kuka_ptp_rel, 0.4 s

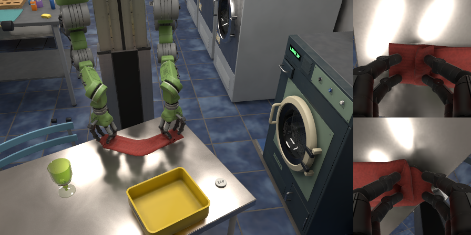R joints -11 -56 81 72 140 119 -85, 350 -146 28, 0 1 -100, -56 -83 -1, 31, tips 19 -24 146, 18 22 147, -18 23 146, -18 -23 146. L joints -7 -50 83 63 139 119 -99, 380 162 28, 0 0 -100, 41 -91 0, 33, tips 18 25 146, 18 -24 146, -18 -24 146, -18 24 146. Torso joints 675. Base. Camera 1521 -62 1016, -77 17 -61, 21 98 0

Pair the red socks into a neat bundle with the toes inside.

R: PTP_REL {A1 -0.09, A2 0.10, A3 -0.04, A4 -0.06, A5 0.00, A6 -0.01, A7 0.10}
R: GRIP(40.2)
R: SET_thumb({thumb_x 0.0, thumb_y 1.1, thumb_z -0.1})
L: PTP_REL {A1 0.03, A2 0.19, A3 -0.11, A4 -0.12, A5 0.04, A6 -0.07, A7 0.01}
L: GRIP(40.2)
